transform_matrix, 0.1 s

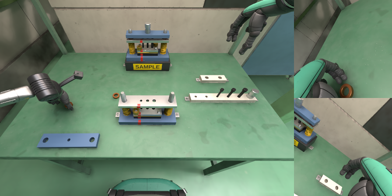R 522 -292 263, 0 0 -100, 100 -1 0, 63, tips 15 8 125, 24 86 126, 6 86 125, -10 40 66, -22 39 59. L 459 357 15, -1 0 -100, -71 -70 1, 45, tips 15 -17 124, 23 -77 125, 6 -77 125, -10 -40 66, -21 -39 59. Base. Head 0 44. Camera 136 0 465, 62 0 -78, 0 -100 0
right matrix: 0.014 1.000 -0.001 0.522 1.000 -0.014 0.002 -0.292 0.002 -0.001 -1.000 0.263; gripper: 0.063; thumb: 0.015 0.008 0.125; index: 0.024 0.086 0.126; middle: 0.006 0.086 0.125; ring: -0.010 0.040 0.066; little: -0.022 0.039 0.059
left matrix: 0.701 -0.713 -0.010 0.459 -0.713 -0.702 0.002 0.357 -0.008 0.005 -1.000 0.015; gripper: 0.045; thumb: 0.015 -0.017 0.124; index: 0.023 -0.077 0.125; middle: 0.006 -0.077 0.125; ring: -0.010 -0.040 0.066; little: -0.021 -0.039 0.059
base: 0.000 0.000 0.000
head: 0.001 0.771

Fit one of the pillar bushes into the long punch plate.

right thumb: 0.016 0.008 0.125; index: 0.024 0.087 0.126; ring: -0.010 0.040 0.065; little: -0.021 0.039 0.059
left matrix: 0.701 -0.713 -0.015 0.458 -0.713 -0.702 0.000 0.357 -0.010 0.011 -1.000 0.013; gripper: 0.043; thumb: 0.015 -0.019 0.124; index: 0.023 -0.075 0.126; middle: 0.006 -0.074 0.125
base: 0.000 0.000 -0.001
